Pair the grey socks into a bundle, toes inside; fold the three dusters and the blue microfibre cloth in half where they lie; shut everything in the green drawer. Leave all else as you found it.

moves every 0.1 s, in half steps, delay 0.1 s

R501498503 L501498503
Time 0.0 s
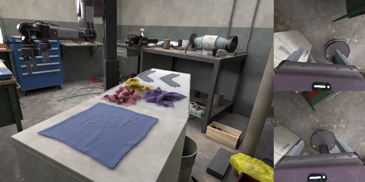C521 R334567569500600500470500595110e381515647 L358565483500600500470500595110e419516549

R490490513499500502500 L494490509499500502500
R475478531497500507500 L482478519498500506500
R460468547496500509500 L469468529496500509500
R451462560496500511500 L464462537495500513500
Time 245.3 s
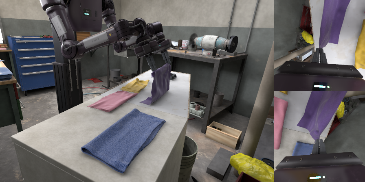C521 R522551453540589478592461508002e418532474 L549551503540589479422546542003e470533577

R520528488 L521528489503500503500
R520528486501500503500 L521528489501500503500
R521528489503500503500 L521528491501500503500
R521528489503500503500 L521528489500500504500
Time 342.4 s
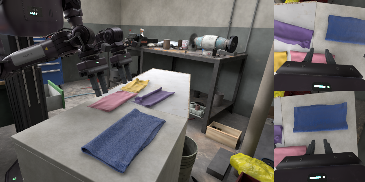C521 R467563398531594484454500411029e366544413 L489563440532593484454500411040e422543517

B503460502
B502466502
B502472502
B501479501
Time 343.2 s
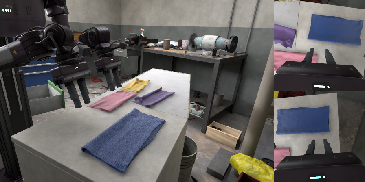C521 R458564376531594484455500411029e356544390 L479563418532593484455500411040e411544495

hold
hold
hold
R509518493504500506513 L513518494503500508503
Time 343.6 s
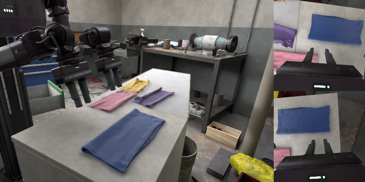C521 R458563377531594484455500411029e356544390 L480563419532593484455500411040e411543495

R521538489508502514500 L529538492508502514500
R527544487509502516500 L534546490509502516500
R523542485507502516500 L532542491509502516500
R517540489507502516500 L526538493509502516500
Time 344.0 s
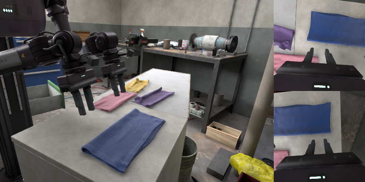C521 R462570374523597488454500411036e363542392 L485570417523596488454500411040e413542487

R514538492508502514500 L519538495507502516500
R511536494508502514500 L515538495507502516500
R509536495508502514500 L512536496508502514500
R506536496506502511500 L508534497506502511500
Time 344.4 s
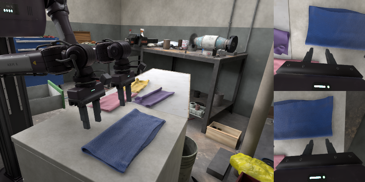C521 R466580372511599494452500412042e371538393 L490580416511599494452500412043e417538479

R505534498505502509500 L503534497503502508500
R503532497502500505500 L501534498502500505500
R501532498502500505500 L502532501503500503500
R500532500502500505500 L502532501502500505500
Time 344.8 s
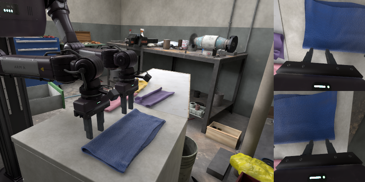C521 R468588371504600498451500413042e376535392 L492588415503600498451500413043e420534474

R500528500502500505500 L500528500502500505500
R500516500 L498516499
hold
hold
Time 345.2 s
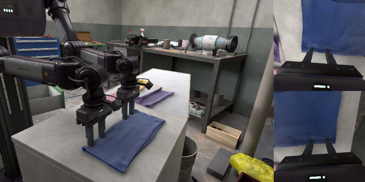C521 R468593371500600500451500413042e379532392 L492593414500600500451500413042e422532472

hold
R497504501502500501497 L497504501502500501497
hold
hold
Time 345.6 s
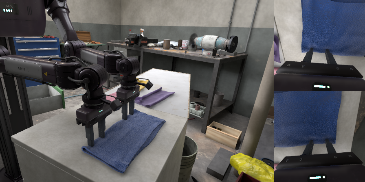C521 R468593371500600500451500413042e380532392 L492593414501600500451500413042e422532472

R496504500500500500497
L499504504499500502497
R496504500499500502497
L499504504500500500497
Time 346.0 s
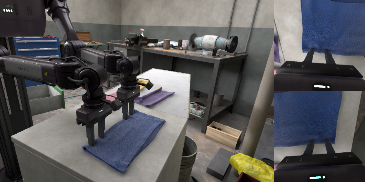C521 R468593371501600500451501413035e379532392 L492593414500600500451499413037e422532472

R496504500500500500497
L498504506502500501497
R494504498499500502497
L498504506500500500497
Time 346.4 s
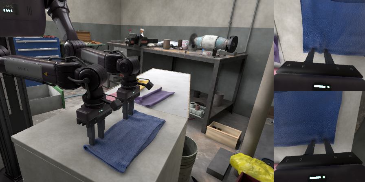C521 R468593371501600500452501413030e379533392 L492593414500600500451500413033e422532471

R494504498500500500497
L498504506503498499497
R496504500499500502497
L498504506502500501497
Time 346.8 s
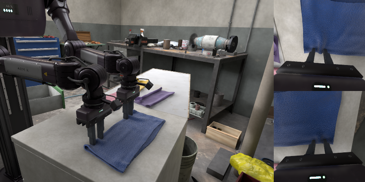C521 R468593371501600500452501412025e379533392 L492593414500600500451500413028e422532472

R496504499500500500497
R494504498 L498504506500500500497
R494504498499502502497
L498504506502500501497
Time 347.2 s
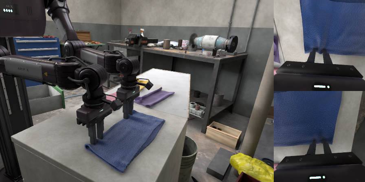C521 R468593371501600500452501412021e379533392 L492593414500600499451500413025e422532472

R494504498499500502497
L498504506502498501497
R494504500500500500497
L498504506500500500497
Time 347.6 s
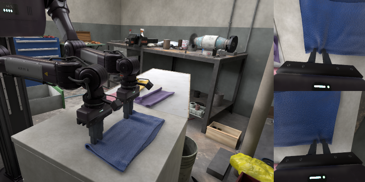C521 R468593371500600500452500413016e380532392 L492593414500600500452500412021e422532472

R496504499499500502497
L500504506502500501497
R496504500500500500497
L498504506500500500497
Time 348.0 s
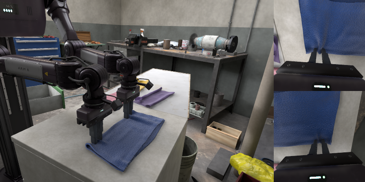C521 R468593371500600500452500412012e380532392 L492593414500600500451500413018e422532472

R494504498499500502497 L498504506
hold
R494504498500500500497
hold
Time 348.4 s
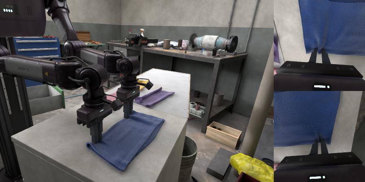C521 R468593371501600500452500412006e380532392 L492593414500600499451499413017e422532472

R494504498499502502500
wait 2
L499504504
R494504498
R496504500 L497504503
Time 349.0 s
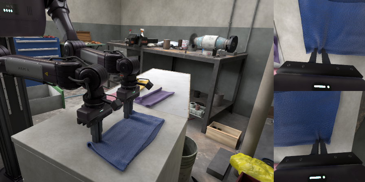C521 R468593371501600500451500413006e380532392 L492593414500600499451499413016e422532472

L497504503
R497504503 L497504501503500499497
R497504503 L496504500
R499504504 L496504500
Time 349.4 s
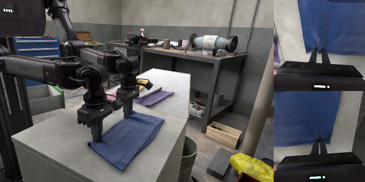C521 R469593372500600500451500413005e380532392 L492593413500600500451500413016e422532471

R498504506 L494504498
R498504506 L494504498500498500497
R498504506 L494504498
R500504506 L494504498499500502497
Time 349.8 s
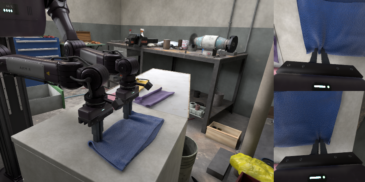C521 R469593372500600500451500413005e380532392 L492593412501600500452500412013e422532471

R500504506 L494504498
R498504506 L494504498502500501500
R498504506 L494504498
R498504506 L494504500
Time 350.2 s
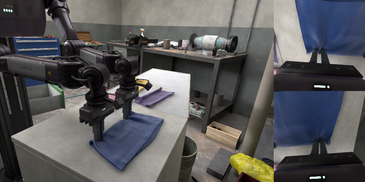C521 R470593373500600500451500413005e381532393 L491593412500600500452500413012e422531470

L494504500
R499504504
L496504500
L496504500
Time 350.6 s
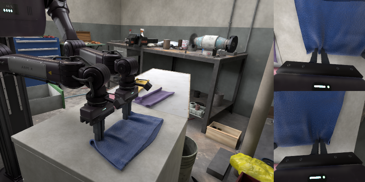C521 R470593374500600500451500413005e381532393 L491593411500600500452500413012e422531470

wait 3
R497504503500500500492 L495504502500500500495
hold
hold
R496502500 L497502503
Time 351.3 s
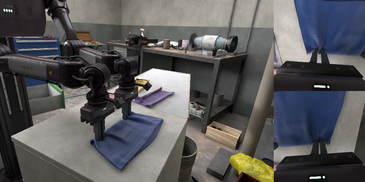C521 R470593374500600500451500413004e381532393 L491593411501600500452500413012e422532470

R496498500499500497500 L497498501498500499500
R497490501498500495500 L497490501497500497500
R498476499498500495500 L499478502498500495500
R501464498498500495500 L502466501497500492497
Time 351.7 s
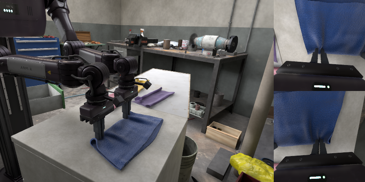C521 R470591374503600498452500413004e379533393 L491591411503600499451500413009e421533472

R501454496496500494500 L503454499497500492497
R501454498496500494500 L503452499498500495497
R500470500 L501468498
hold
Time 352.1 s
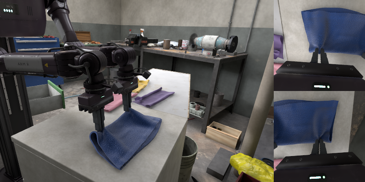C521 R471583374507600496452500412004e378534393 L492583410507600496451500413008e421534473

hold
hold
hold
R496472500497500492500 L497474503495500491500
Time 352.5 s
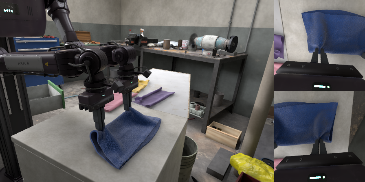C521 R471582373507600496452500412004e378534393 L492582410507600497451500413008e421533473

R495448502493500484500 L494450504491500484500
R492440503491500484500 L491440505491500484500
R492444503491500484500 L491442505491500484500
R496446500491500484500 L495444502491500484500
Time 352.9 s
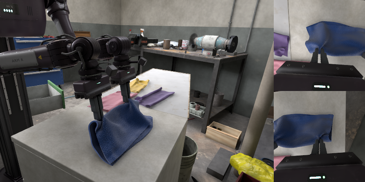C521 R470572374517598491452500412004e373536392 L491572411517598490451500413008e418537477

R497444501491500484500 L497444503493500484500
R495444502491500484500 L495442502493500484500
R494442504491500484500 L492442503491500484500
R494442504493500484500 L492444503491500484500
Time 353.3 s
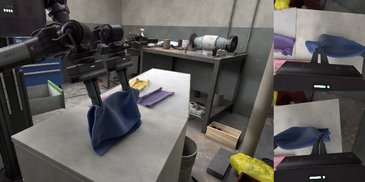C521 R470560374529594484452500412004e369539390 L490560411529595484451500413008e418539483

R495442502493500484500 L494444504491500484500
R495444502491500484500 L494442504491500484500
R495448502491500486500 L495446502492500486500
R495468502495500491500 L496468500495500491500
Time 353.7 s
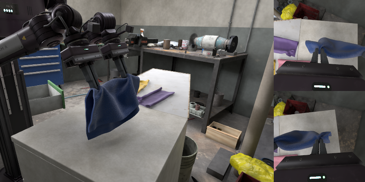C521 R469547375540589478452500412004e366539386 L489547412540589478451500413008e419540488

R497488501 L497488501
hold
hold
hold
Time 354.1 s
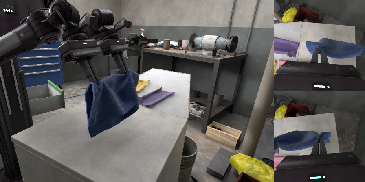C521 R469545375542588477452500412004e365539384 L489545412542588477451500413008e419540489

hold
hold
hold
hold
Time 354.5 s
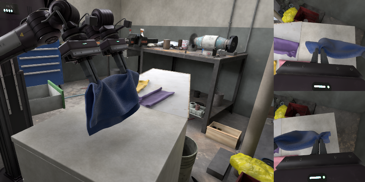C521 R469545375542588477452500412004e365539384 L489545412542588477451500413008e419540489

hold
hold
hold
hold
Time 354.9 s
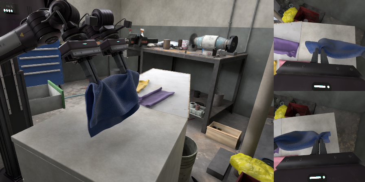C521 R469545375542588477452500412004e365539384 L489545412542588477451500413008e419540489

hold
hold
hold
hold
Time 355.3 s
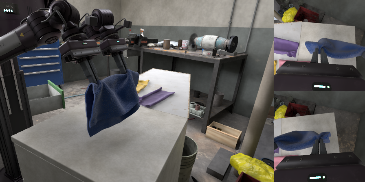C521 R469545375542588477452500412004e365539384 L489545412542588477451500413008e419540489

hold
hold
hold
hold
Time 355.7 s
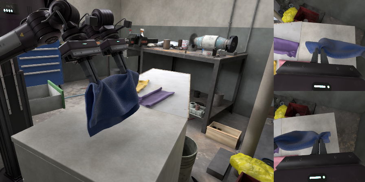C521 R469545375542588477452500412004e365539384 L489545412542588477451500413008e419540489

hold
hold
hold
hold
